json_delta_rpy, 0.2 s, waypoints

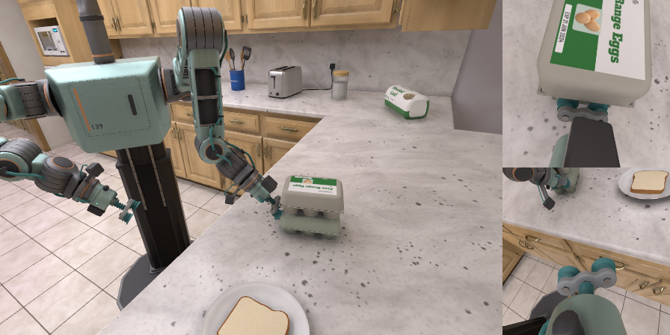R 460 61 109, 17 75 -64, 98 -22 0, 40. L 495 439 50, 39 61 -69, 84 -55 0, 40. Camera 1056 245 517, -86 18 -48, 24 97 -6

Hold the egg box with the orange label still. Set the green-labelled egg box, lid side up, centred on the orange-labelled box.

{"right": {"position": {"x": 0.1, "y": 0.4, "z": -0.1}}, "left": {"position": {"x": 11.5, "y": 37.3, "z": -0.2}, "rotation": {"roll": 0.0, "pitch": 0.0, "yaw": -6.5}}}
